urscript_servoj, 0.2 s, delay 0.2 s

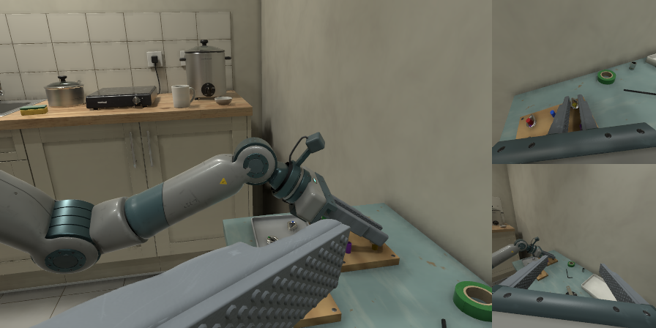R joints 31 22 -8 133 -130 74 7, 628 -113 1098, 72 66 -22, 66 -75 -6, 128. L joints 34 20 -7 83 -150 58 -8, 854 324 849, 82 -17 -54, -21 -98 0, 20. Torso joints 680. Camera 543 -151 1172, 15 93 -34, 99 -17 -2
servoj([0.5367, 0.3903, -0.1477, 2.3278, -2.2719, 1.2923, 0.1146]) # right
rq_move(0) # right
servoj([0.5883, 0.3479, -0.1217, 1.4569, -2.6240, 1.0171, -0.1372]) # left
rq_move(215) # left
set_torso([0.680])

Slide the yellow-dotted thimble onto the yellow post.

servoj([0.5738, 0.3436, -0.1255, 1.4336, -2.6219, 0.9802, -0.1495]) # left
rq_move(255) # left
